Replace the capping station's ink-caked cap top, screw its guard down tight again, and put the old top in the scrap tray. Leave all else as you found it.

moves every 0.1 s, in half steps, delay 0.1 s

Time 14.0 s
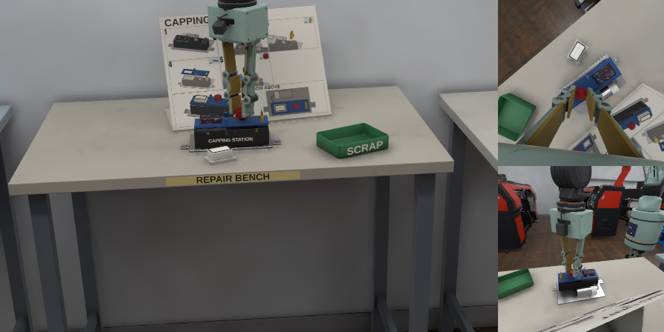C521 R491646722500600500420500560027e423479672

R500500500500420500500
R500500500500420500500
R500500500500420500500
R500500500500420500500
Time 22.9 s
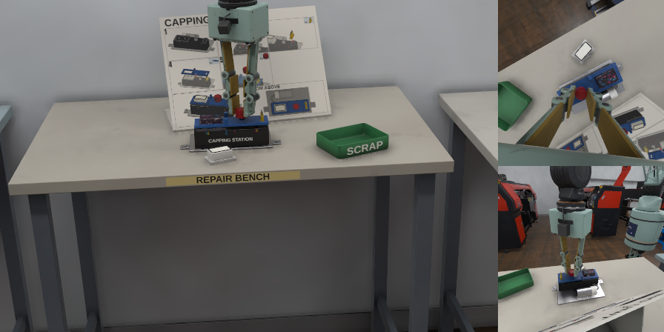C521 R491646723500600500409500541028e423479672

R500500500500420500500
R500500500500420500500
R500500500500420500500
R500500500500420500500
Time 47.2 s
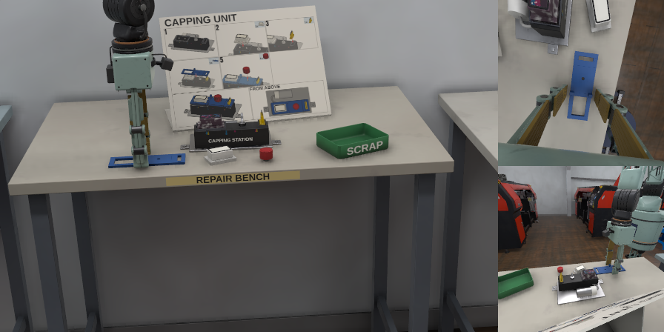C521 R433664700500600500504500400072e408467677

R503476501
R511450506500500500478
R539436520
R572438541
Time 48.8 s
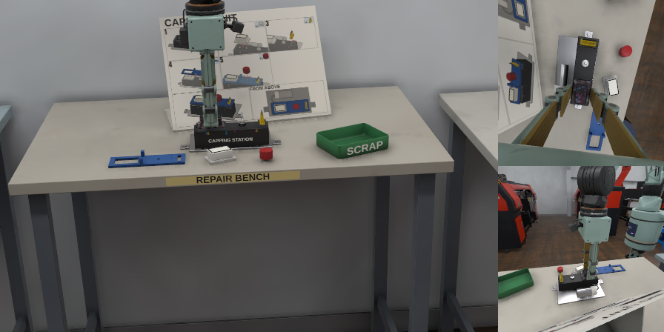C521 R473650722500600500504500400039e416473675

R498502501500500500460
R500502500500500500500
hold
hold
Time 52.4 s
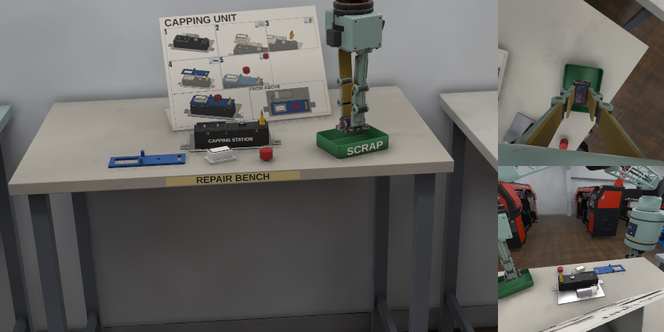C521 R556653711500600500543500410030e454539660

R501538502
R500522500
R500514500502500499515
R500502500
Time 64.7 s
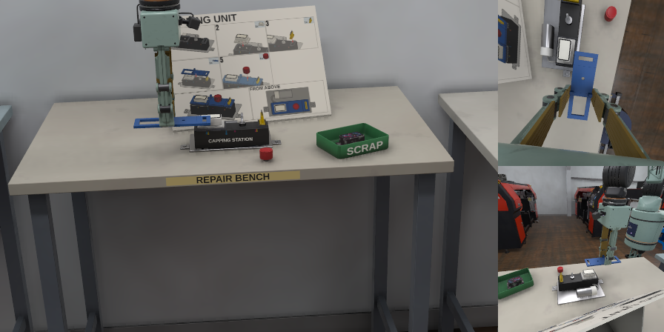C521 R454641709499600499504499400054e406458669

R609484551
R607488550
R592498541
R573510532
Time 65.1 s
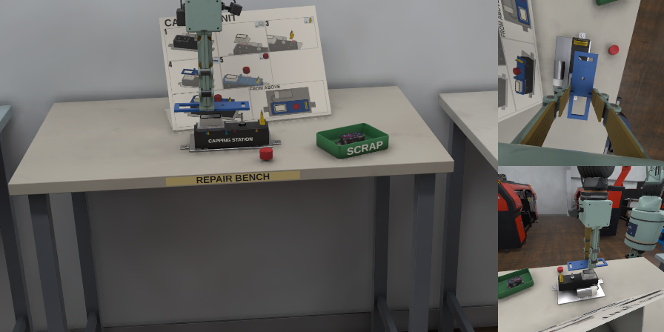C521 R476638719498600498504499400054e414468670

R544518520
R519520509
R505518502
R500510500
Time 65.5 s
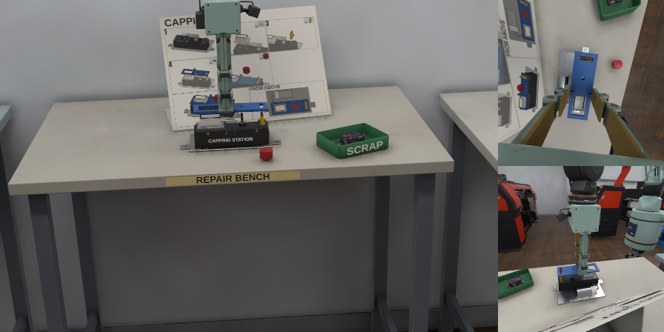C521 R482642722500600500504500400054e417473672

hold
hold
hold
R501512502
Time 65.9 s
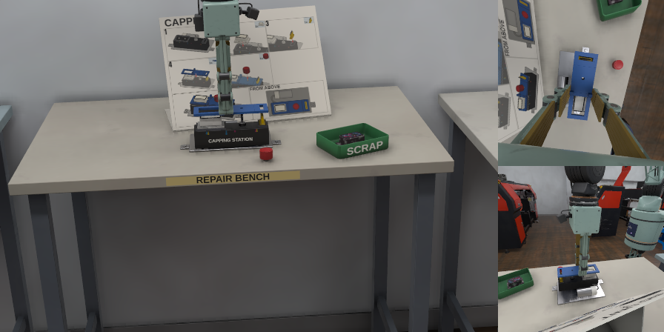C521 R482642722500600500504500400054e417472672

R501522502
R500526500
R500522500
R500520500
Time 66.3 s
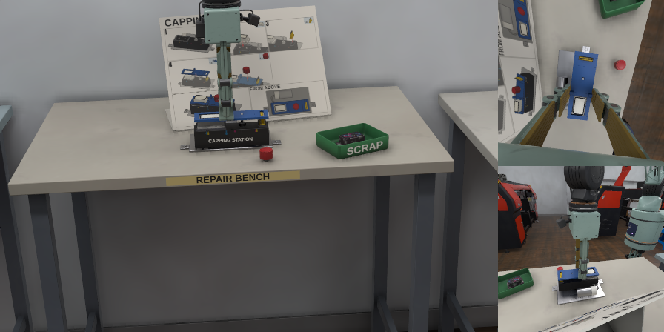C521 R482647722500600500504500400054e419476673

R500518500
R500512500
R500506500
hold
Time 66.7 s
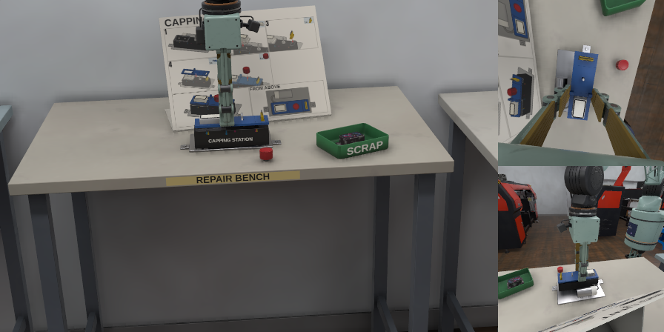C521 R482650722500600500504500400054e420477674

hold
hold
R500504500500502500517
hold
R500504500500500500500
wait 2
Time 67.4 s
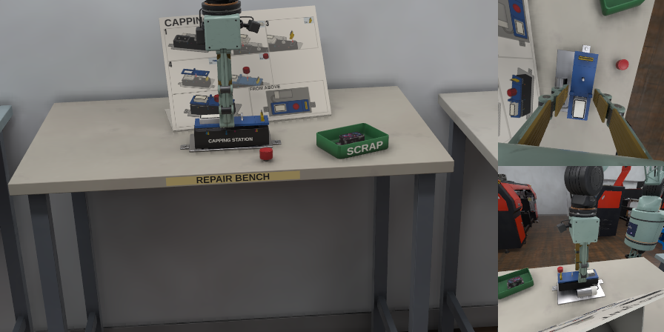C521 R482650722500600500504500400072e420478674

hold
R500486500
R501462497
R510452487500484500474
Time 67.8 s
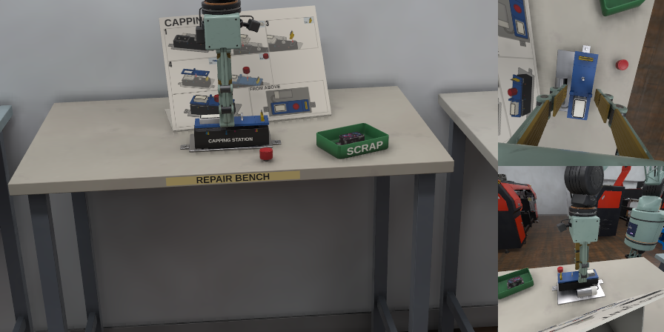C521 R482647722500600500504500400072e419475673

R525462472500456500500
R535482461500436500500
R534494459501428502500
R532502462500426500500
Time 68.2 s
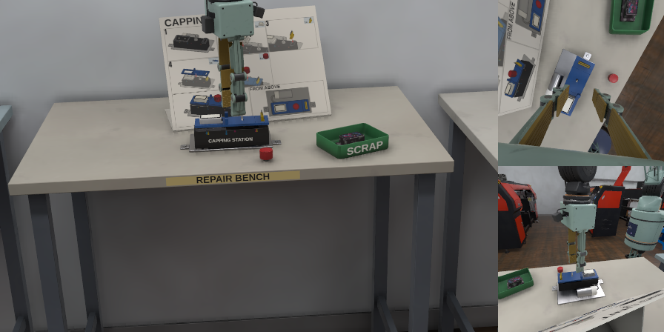C521 R488641715500600501545501411047e421472667

R532506462497424499500
R532508462497424499500
R530510463499424498500
R531516465500424500500
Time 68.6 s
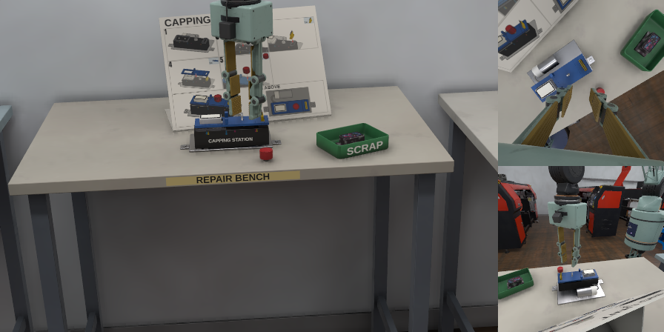C521 R495643707500600500586500450046e426474662

R530522468500424500500
R530528468499426498500
R527528467499426498500
R522524471499438498500
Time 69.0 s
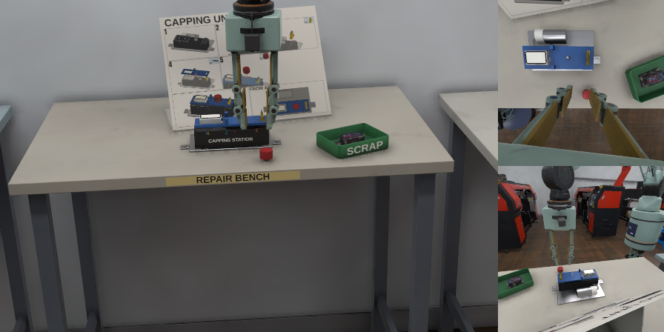C521 R501648699499600500600501505046e431479658

R520524476499460498500
R513516484499480498500
R508508492
R505502496
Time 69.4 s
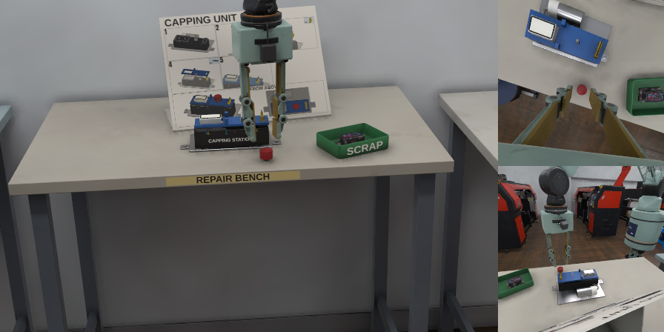C521 R504652696500600500597500524046e434481657

R502500499500500500500
R500500500
hold
hold
R500522500
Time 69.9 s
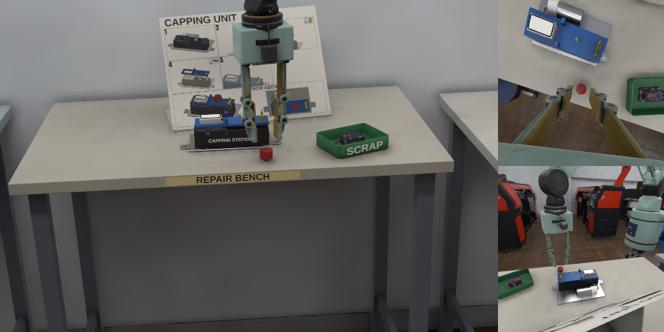C521 R505652695500600500597500525046e434481657

R501544502
R503550501
R500534500
R499518498
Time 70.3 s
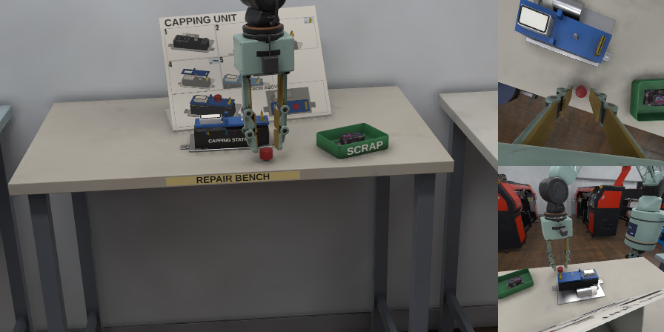C521 R505660696499600499597501525046e437488658

R500512500
hold
hold
R500498500502500499460
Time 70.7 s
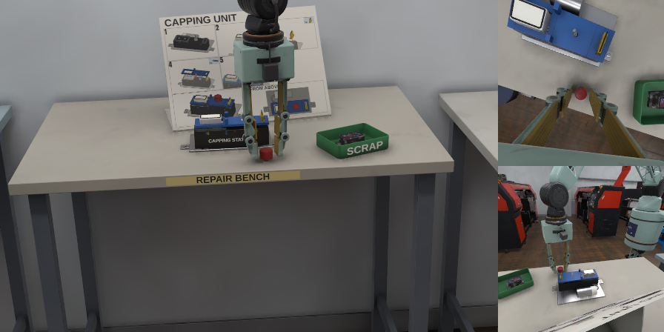C521 R505662696500600500597500524046e437488658

R500500500500500500460
R500500500500500500460
R500500500500500500460
R500500500500500500467
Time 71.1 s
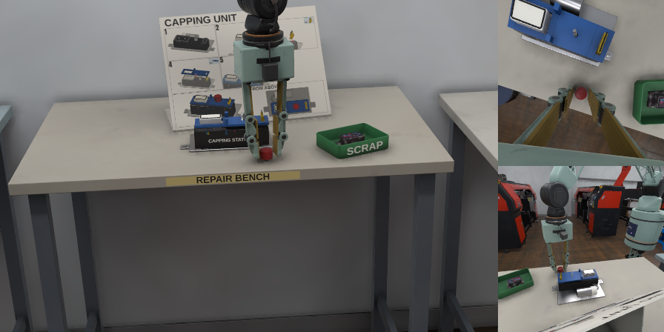C521 R505662696500600500597500525029e437488658

R500500500
hold
hold
hold
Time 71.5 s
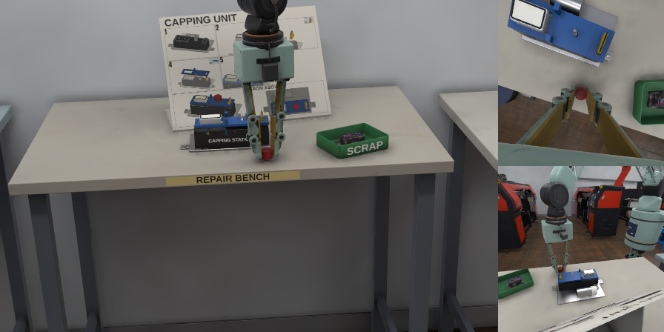C521 R505662695500600500597500525028e437488658

R498476505500490500500
R495452513500474500500
R489440520500450500500
R487448525500428500500
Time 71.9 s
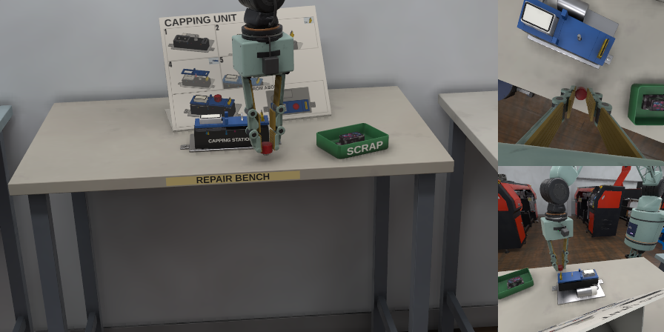C521 R504655697500600500593500538028e434482658

R485452531498418501500
R484452533498418501500
R483456536500418500500
R479462537501416502500
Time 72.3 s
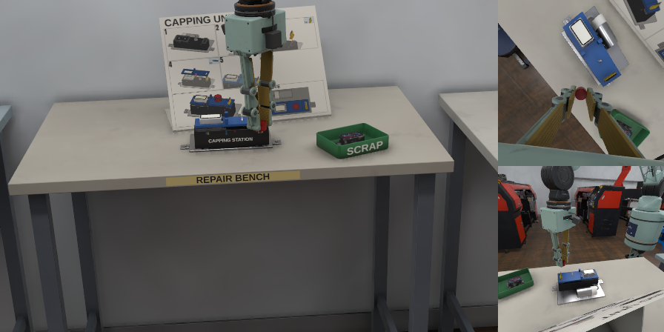C521 R501644704501600500554500584028e428476661

R478468544501414502500
R478474549501414502500
R473482553500416500500
R470490557500418500500
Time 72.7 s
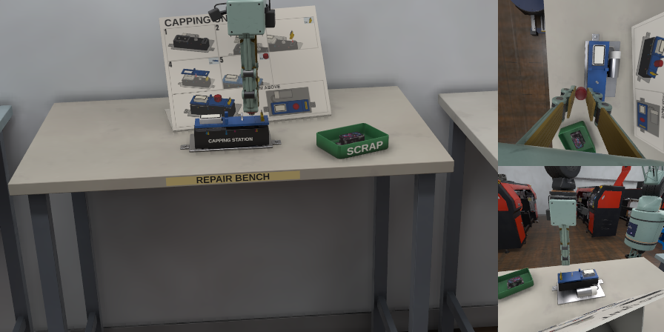C521 R496638714500600500492500600028e423474666

R475500548500440500500
R486516528501470502500
R494520511
R499514503
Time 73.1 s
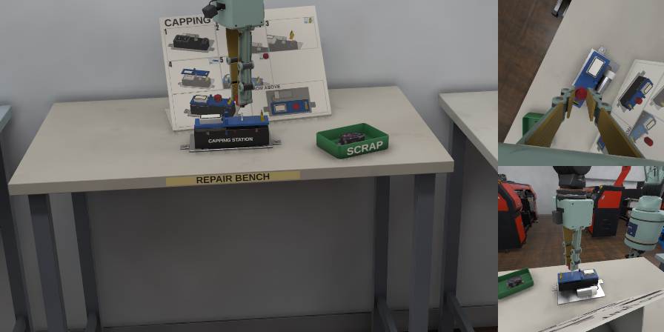C521 R491639722500600499456501590028e421476671

R500504500502500499500
R500502500
hold
hold
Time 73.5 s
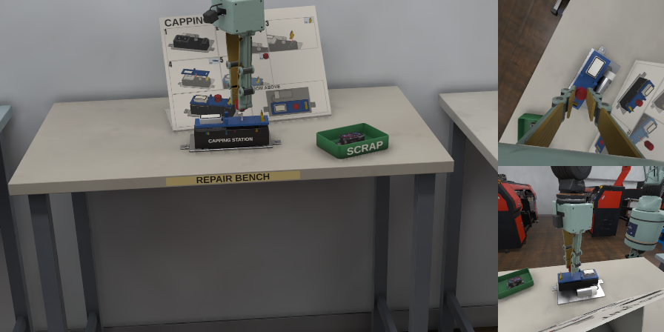C521 R491641722500600500456500590028e421476671

R500502500
R500510500
R501518502
R501520502
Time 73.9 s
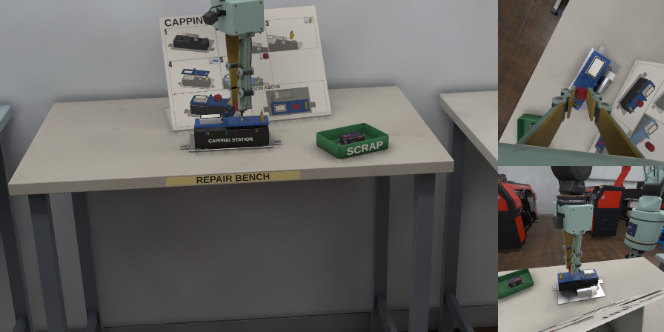C521 R491642723500600500456500590028e422477671

R500518500
R500512500
R500508500
hold
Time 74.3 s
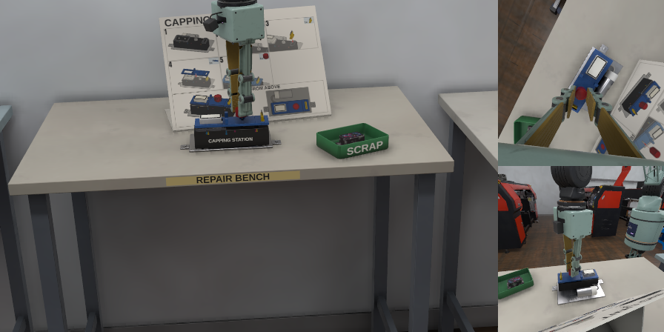C521 R491645722500600500456500590027e423479672

hold
R500502500500534500500
R500502500500568500500
R500502500500580500500
